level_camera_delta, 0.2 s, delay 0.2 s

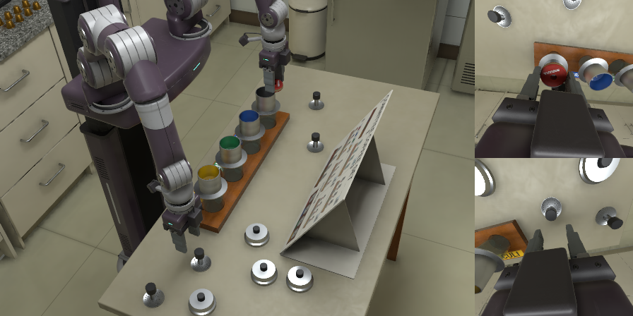R -194 1053 872, 0 100 0, -49 0 -87, 48. L 44 953 1370, 0 100 0, -49 0 -87, 51. Base. Camera 1137, -5 67 74, 100 7 0

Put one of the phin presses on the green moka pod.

R501500501 L501500500500500500494 B497463548
